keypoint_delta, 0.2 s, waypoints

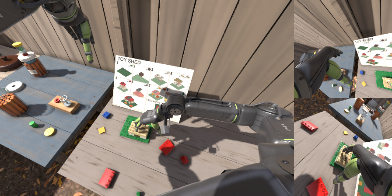R 8 577 274, 3 99 -13, -96 7 28, 96, tips 15 -12 123, 24 106 124, 7 107 125, -10 40 64, -21 39 60. L -187 223 396, 0 100 0, 26 0 -96, 96, tips 15 12 123, 21 -106 124, 4 -106 125, -13 -107 122, -28 -104 102. Base. Camera 654, 0 77 64, 100 0 0

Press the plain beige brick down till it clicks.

R506521496495501504503500501t500501500i500500500m500501500r500500501l500500500 L500500500500500500500500500 B500500500
